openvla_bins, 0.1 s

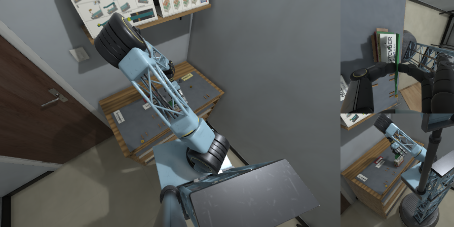R 46 -106 950, 26 76 59, 51 41 -75, 0, tips 0 -13 157, 30 108 170, 0 8 159, -30 106 172. Base. Camera 1736, 0 -50 -86

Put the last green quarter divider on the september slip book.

130 123 124 128 128 128 0 128 128 128 128 128 128 128 128 128 128 128 128 128 128 128
